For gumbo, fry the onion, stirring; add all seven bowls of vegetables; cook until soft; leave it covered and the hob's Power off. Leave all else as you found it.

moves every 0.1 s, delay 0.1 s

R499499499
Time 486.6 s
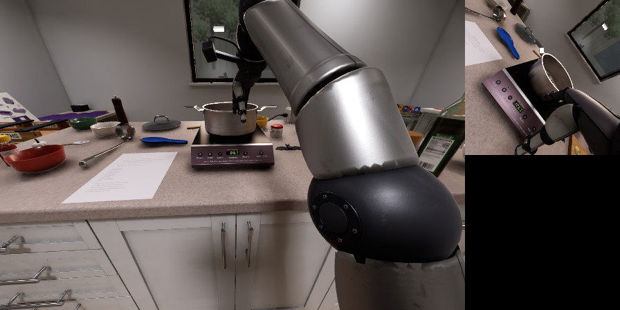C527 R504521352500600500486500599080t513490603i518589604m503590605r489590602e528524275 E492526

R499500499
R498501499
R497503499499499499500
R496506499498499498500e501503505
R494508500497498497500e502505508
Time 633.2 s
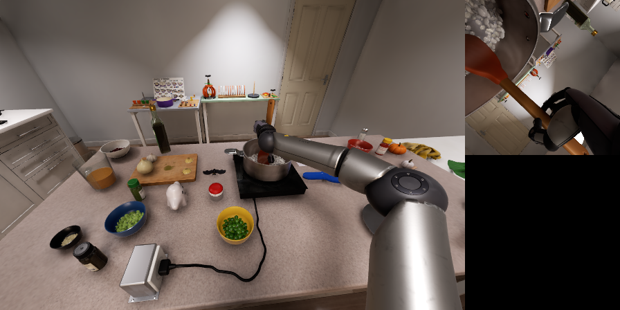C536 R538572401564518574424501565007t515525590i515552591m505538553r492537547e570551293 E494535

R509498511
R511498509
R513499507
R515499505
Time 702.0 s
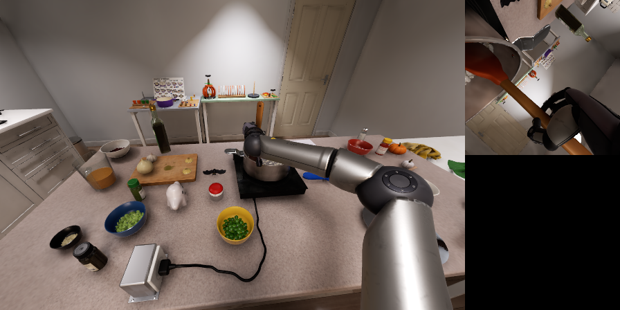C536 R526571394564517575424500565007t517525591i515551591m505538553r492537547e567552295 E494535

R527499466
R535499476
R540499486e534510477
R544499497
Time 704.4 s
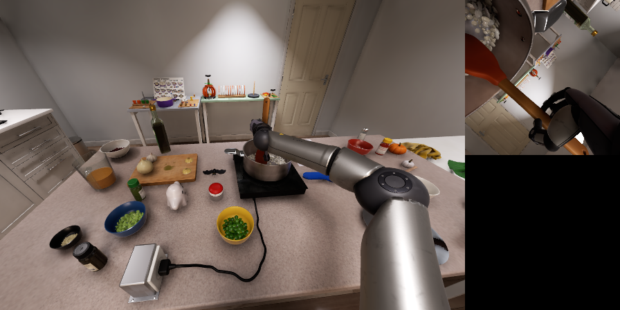C536 R533571402564518574424501565007t514525591i516552591m505538553r492537547e567553295 E494535

hold
hold
hold
hold
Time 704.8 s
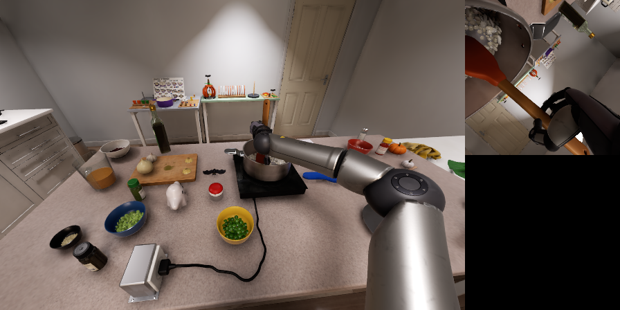C536 R533571398564518575424501565007t514525591i516552591m505538553r492537547e570552293 E494535

hold
hold
hold
hold
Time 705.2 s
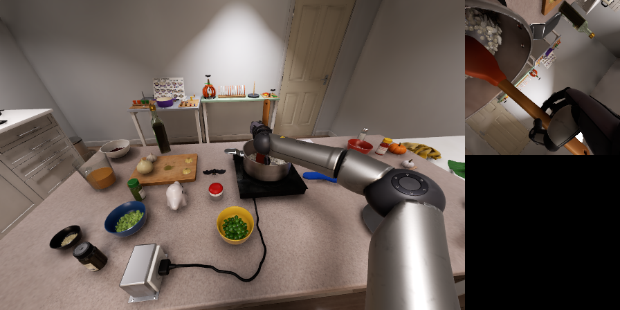C536 R533571398564518574424501565007t514525591i516552591m505538553r492537547e570552293 E494535

hold
hold
R501498493
R505498487
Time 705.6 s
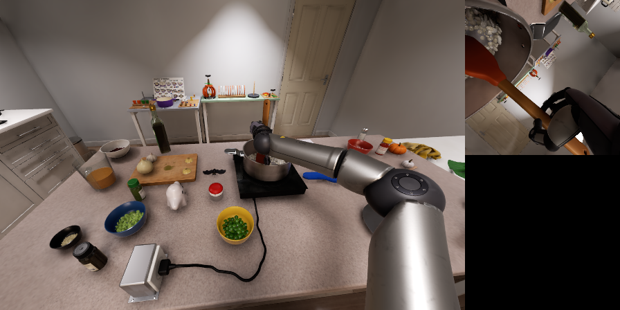C536 R533571398564518574424501565007t514525591i516552591m505538553r492537547e570552293 E494535

R509498484
R513498485
R515499490
R516499494
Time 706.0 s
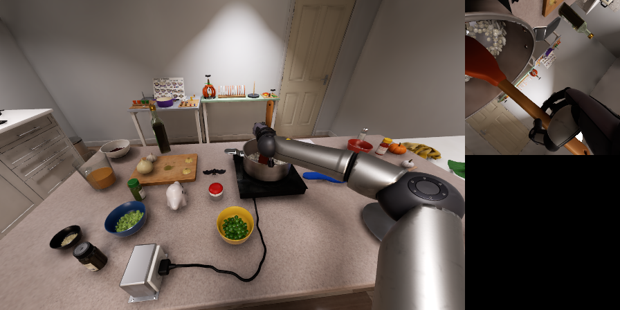C536 R536571394564518574424501565007t514525591i516552591m505538553r492537547e574552291 E494535

R516499499
R517498502
R515499505
R514499508
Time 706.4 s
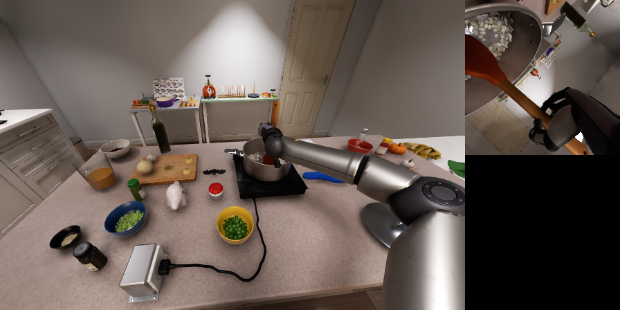C536 R541571394564518574424501565007t514525591i516552591m505538553r492537547e577552289 E494535

R511499511
R509499513
R506499514
R503499514
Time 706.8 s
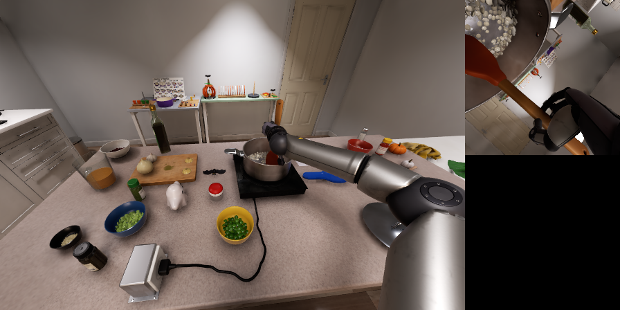C536 R546571397564518574424501565007t514525591i516552591m505538553r492537547e578553289 E494535

R500499514
R497499514
R494499513
R490498512
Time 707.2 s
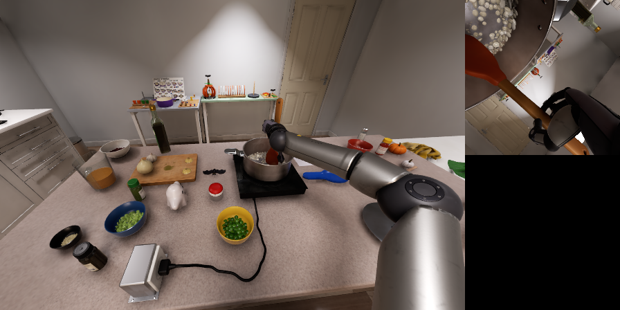C536 R546571402564518574424501565007t514525591i516552591m505538553r492537547e575553291 E494535

R486498510t504523486
R483499507
R481499503e488503508
R479499499
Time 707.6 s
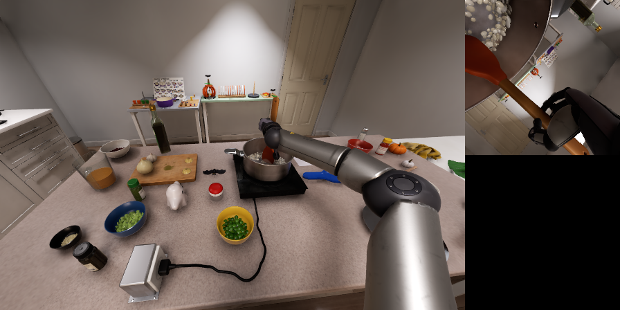C536 R542571406564518574424501565007t515525591i516552591m505538553r492537547e570553294 E494535

R477498493
R476498488
R478498482
R480499477
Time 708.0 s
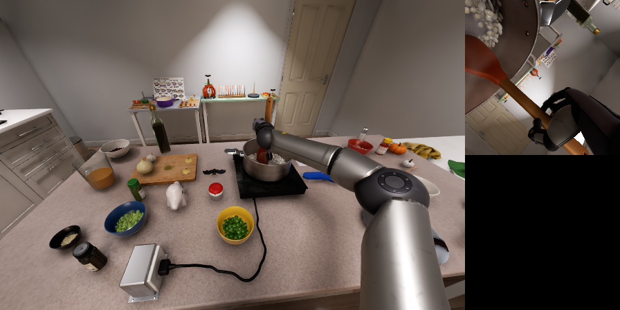C536 R536571404564518574424501565007t515525591i516552591m505538553r492537547e567553295 E494535

R485499473
R490498470
R497498468
R504499468
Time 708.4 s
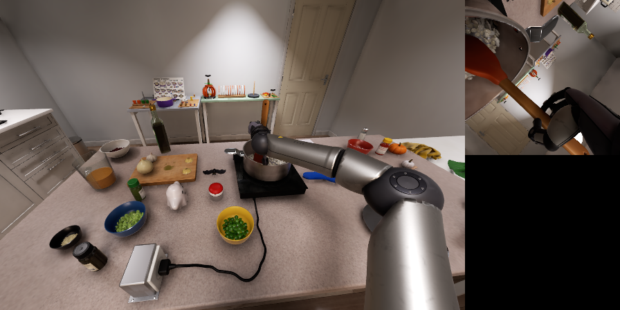C536 R532571397564518575424501565007t515525591i516552591m505538553r492537547e569551293 E494535

R513499470
R520499474
R528499480e530507481
R533498488
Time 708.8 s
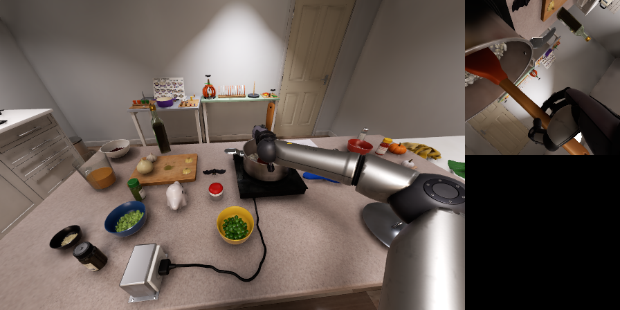C536 R536571388564518575424501565007t515525591i515552591m505538553r492537547e576550289 E494535

R538499498
R539499508
R539499519
R536499528
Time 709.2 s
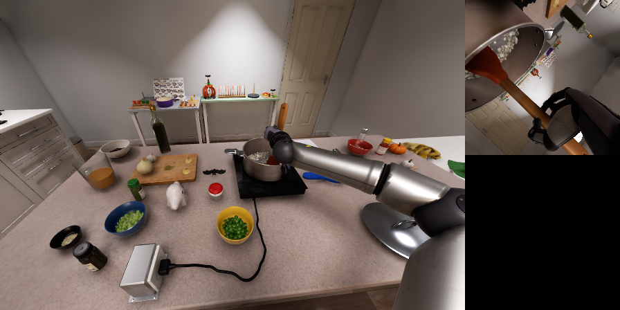C536 R547571387564518574424501565007t515525591i515552591m505538553r492537547e584553284 E494535

R529499536
R520499542
R508499545
R497498545
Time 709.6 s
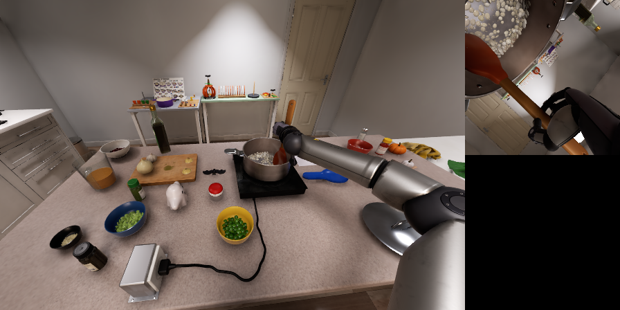C536 R556571399564518574424501565007t515525591i515552591m505538553r492537547e583554285 E494535

R485498541
R476498535
R467499527
R460499518
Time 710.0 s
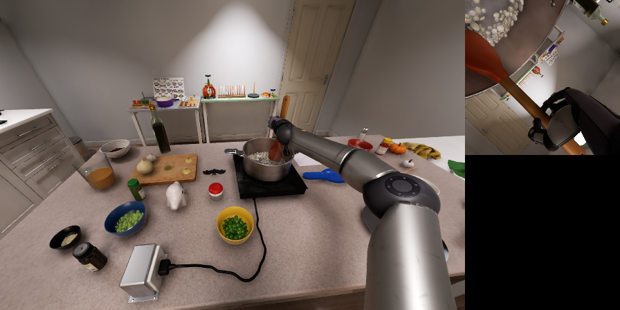C536 R553571412564518574424501565007t515525591i516552591m505538553r492537547e571555294 E494535

R455499507
R452499497e478501509
R453498485
R455499475
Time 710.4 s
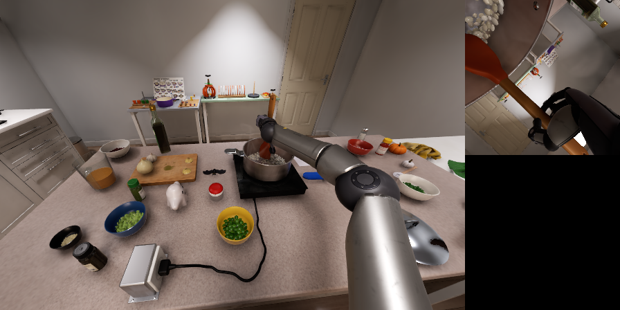C536 R541571415565518574424501565007t515525591i516552591m505538553r492537547e561555299 E494535

R461498466
R468498459
R477498454
R487499452
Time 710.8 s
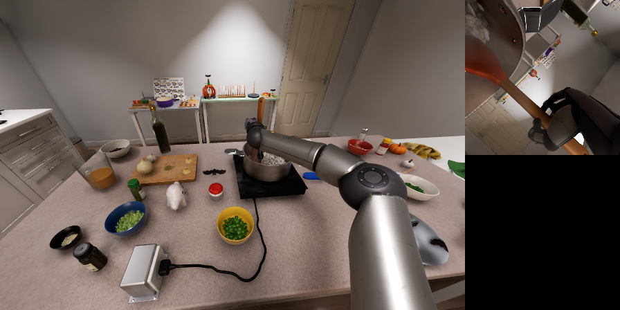C536 R528572404564518574424501565007t515525591i515552591m505538553r492537547e561553298 E494535

R498499452
R508499454e533495480
R519498461
R528498469
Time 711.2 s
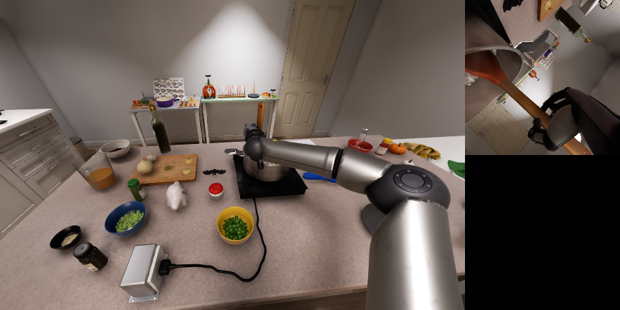C536 R527572390564517575424501565007t515525591i515552591m505538553r492537547e569549293 E494535

R536499480
R540499490
R541499502
R540499512
